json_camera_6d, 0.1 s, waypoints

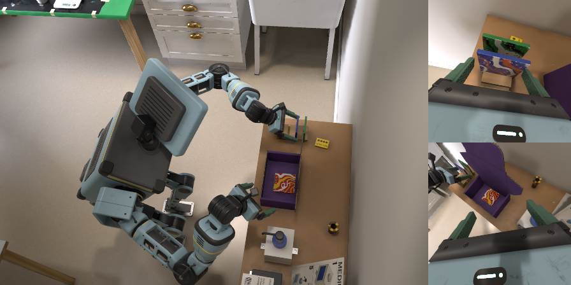R 163 194 1410, 66 -7 75, 59 67 -46, 110. L 355 -63 1775, 87 33 36, -16 89 -43, 104. Base. Camera 1615, -13 -47 -87
{"right": {"position": [0.163, 0.194, 1.410], "rotation": [0.471, -0.744, -0.475, 0.591, 0.665, -0.456], "gripper": 0.110}, "left": {"position": [0.355, -0.063, 1.775], "rotation": [0.462, -0.319, -0.828, -0.161, 0.888, -0.431], "gripper": 0.104}, "base": [0.000, 0.000, 0.000]}

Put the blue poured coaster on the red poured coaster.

{"right": {"position": [0.163, 0.194, 1.409], "rotation": [0.471, -0.744, -0.475, 0.591, 0.665, -0.456], "gripper": 0.110}, "left": {"position": [0.358, -0.061, 1.775], "rotation": [0.465, -0.314, -0.828, -0.171, 0.886, -0.432], "gripper": 0.104}, "base": [0.000, 0.000, 0.000]}
